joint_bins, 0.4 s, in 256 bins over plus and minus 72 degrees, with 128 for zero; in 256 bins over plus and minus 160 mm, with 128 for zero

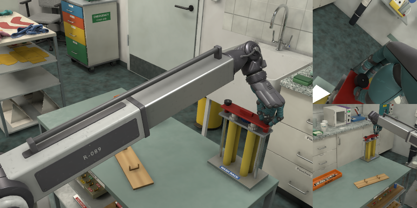R joints -13 100 308 -37 -95 81, 854 77 272, 1 1 -100, 29 -96 0, 24, tips 14 27 122, 24 66 123, 6 65 122, -8 28 64, -17 31 56. Torso joints 687. Base. Camera 147 -567 818, 37 79 -49, 91 -41 2

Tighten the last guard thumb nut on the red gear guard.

135 130 78 155 169 54 93 128 125 128 128 133 128 128 134 128 128 130 136 127 128 133 128 128 128 128
